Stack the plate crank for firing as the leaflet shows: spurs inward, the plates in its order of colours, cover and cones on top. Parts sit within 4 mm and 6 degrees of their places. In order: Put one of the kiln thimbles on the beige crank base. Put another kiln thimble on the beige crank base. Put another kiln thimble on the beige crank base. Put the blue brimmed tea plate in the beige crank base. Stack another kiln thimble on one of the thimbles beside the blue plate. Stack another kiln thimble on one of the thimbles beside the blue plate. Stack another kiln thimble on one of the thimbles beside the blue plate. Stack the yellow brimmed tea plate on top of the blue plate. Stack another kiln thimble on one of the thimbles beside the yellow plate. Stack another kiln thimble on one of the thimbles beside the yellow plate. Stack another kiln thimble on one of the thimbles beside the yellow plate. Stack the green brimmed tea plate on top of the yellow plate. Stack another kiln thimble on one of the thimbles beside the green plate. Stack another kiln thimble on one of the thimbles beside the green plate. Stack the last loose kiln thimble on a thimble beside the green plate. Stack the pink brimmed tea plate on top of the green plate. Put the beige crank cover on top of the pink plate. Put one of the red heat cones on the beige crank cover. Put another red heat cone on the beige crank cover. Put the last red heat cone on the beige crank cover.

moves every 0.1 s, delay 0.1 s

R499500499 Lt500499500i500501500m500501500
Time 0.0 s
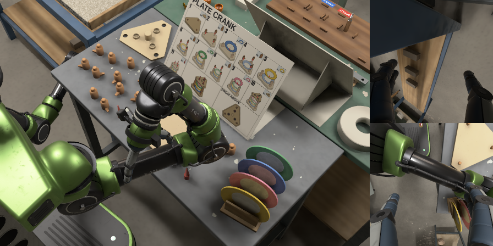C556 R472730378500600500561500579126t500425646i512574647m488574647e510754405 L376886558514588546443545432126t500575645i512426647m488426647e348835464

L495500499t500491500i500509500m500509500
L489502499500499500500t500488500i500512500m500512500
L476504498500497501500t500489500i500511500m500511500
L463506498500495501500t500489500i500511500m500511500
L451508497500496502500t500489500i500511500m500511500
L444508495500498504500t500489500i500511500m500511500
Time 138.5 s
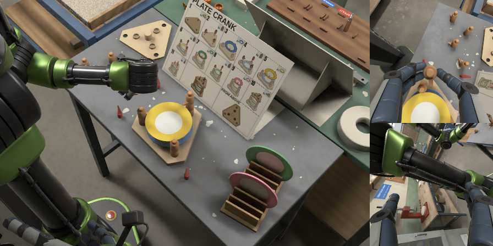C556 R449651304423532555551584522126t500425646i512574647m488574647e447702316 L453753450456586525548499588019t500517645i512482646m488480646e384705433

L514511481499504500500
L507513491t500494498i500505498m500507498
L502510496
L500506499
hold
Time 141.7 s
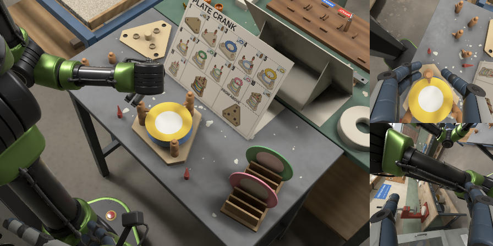C556 R449651304423532555550584522126t500425646i512574647m488574647e447702316 L458750445461590520545500589038t500528645i512473646m488473647e388705433

L463509543500486496500
L459516548500485496500
L457520550500484496500
L456522550500483495500
L456522550500483495500
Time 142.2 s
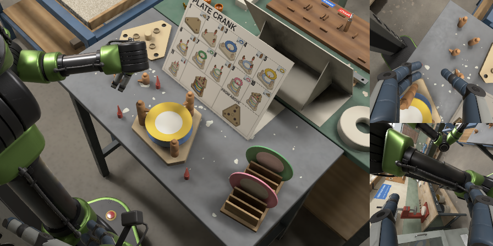C556 R449651304423532555551584522126t500425646i512574647m488574647e447702316 L443754462462592511526499597038t500528645i512473646m488473647e375704432

L456522551500484495500
L456522551500484495500
L455523550500484495500
L454522550501484496500
L454522550501484496500
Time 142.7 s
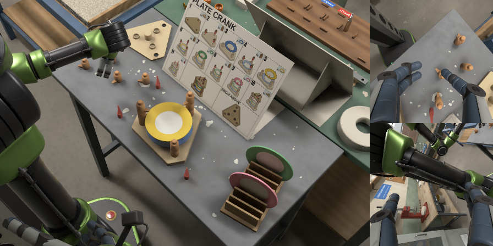C556 R449651304423532555551584522126t500425646i512574647m488574647e447702316 L425763482467594501502500600038t500528645i512473646m488473647e368703423

L454522549501484496500
L454522548501485496500
L457520545501486496500
L464516537501488497500
L473512528501491498500
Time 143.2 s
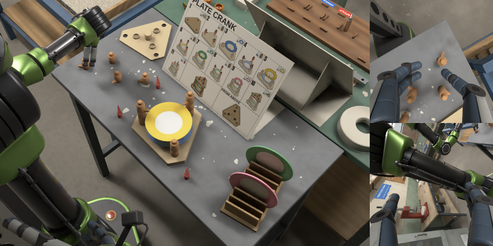C556 R449651304423532555551584521126t500425646i512574647m488574647e447702316 L408772500473596494481500598038t500528645i512473646m488473647e376703417

L484507517
L492503509
hold
hold
L499500500
hold
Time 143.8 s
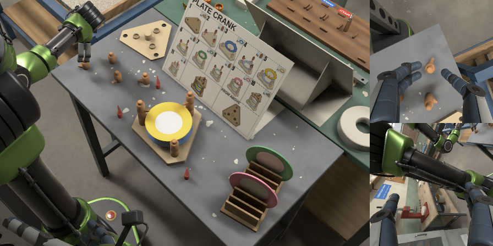C556 R449651304423532555551584522126t500425646i512574647m488574647e447702316 L402774506475596494475500597038t500528645i512473646m488473647e380704418

hold
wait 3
L500506500
L501513499500500499500
L502521499
L501527499
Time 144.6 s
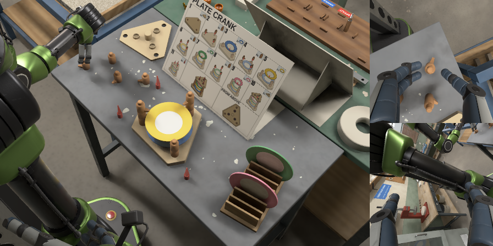C556 R449651304423532555551584522126t500425646i512574647m488574647e447702316 L403776506475597494475500597038t500528645i512473646m488473647e381704418

L500526500
L500522500
L500514500
L499507500
hold
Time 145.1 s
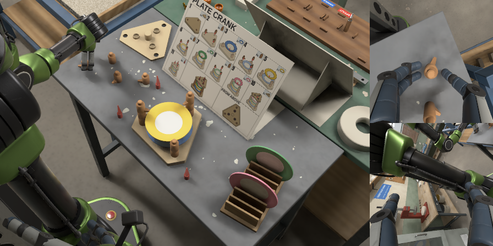C556 R449651304423532555551584521126t500425646i512574647m488574647e447702316 L403785506475597493475500597038t500528645i512473646m488473647e382704421

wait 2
Lt500496500i500503500m500504500
Lt500495500i500504500m500505500
Li500504500m500505500
Lt500495500i500504500m500505500
Lt500495500i500504500m500505500
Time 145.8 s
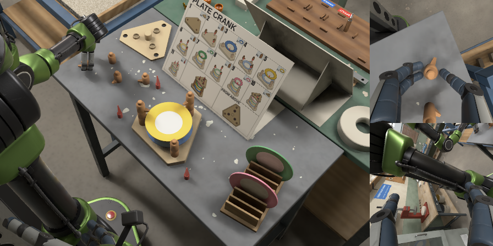C556 R449651304423532555551584521126t500425646i512574647m488574647e447702316 L403786506475597494475500597030t500524645i512476646m488477647e382704421

Lt500495500i500504500m500505500
Lt500495500i500504500m500505500
Lt500501500i500504500m500501500
Lt500499500i500500501m500501500
Lt500495498i500502499m500504498
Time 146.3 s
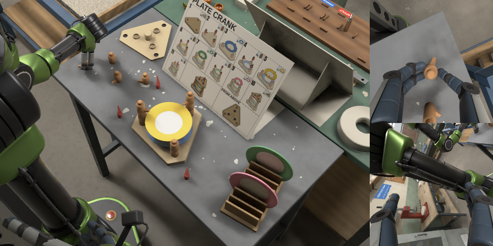C556 R449651304423532555551584522126t500425646i512574647m488574647e447702316 L403785506475597494475500597021t500520646i512481647m488482647e382704421

Lt500490497i500504498m500507498
L499498500t500490496i500506497m500508497
L500495500i500507498
L502488499500501500500t500491497
L505480496500502500500m500508497
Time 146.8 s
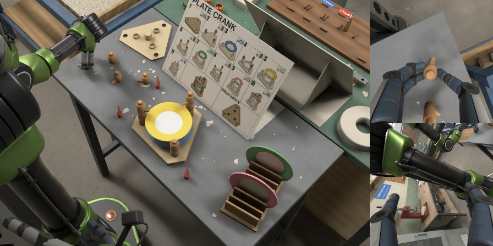C556 R449651304423532555551584521126t500425646i512574647m488574647e447702316 L403785506475597494475500597018t500517645i512481646m488483646e382704420

L514471490499505500500
L525464484499509500500
L537462476500512500500
L546462470500514500500t500490497i500507498m500509498
L552464466500516500500
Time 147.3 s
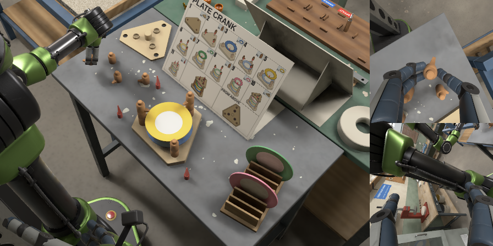C556 R449651304423532555551584522126t500425646i512574647m488574647e447702316 L412772500474597496485500599018t500518645i512481646m488483646e378704418

L555466463499517500500
L555469460499518499500m500509497
L554470457499518499500
L551471453499518499500
L549472450499519500500
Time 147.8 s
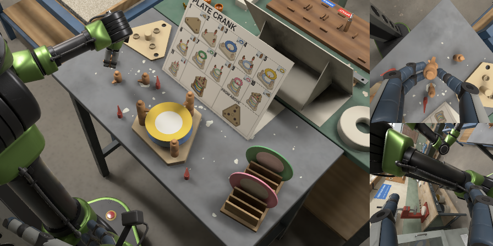C556 R449651304423532555551584522126t500425646i512574647m488574647e447702316 L435759486474597503509499600018t500517645i512481646m488483647e373704423

L545473445499520500500
L540475441499520500500
L536478437499521500500
L533481435499521499500
L532484434499522500500
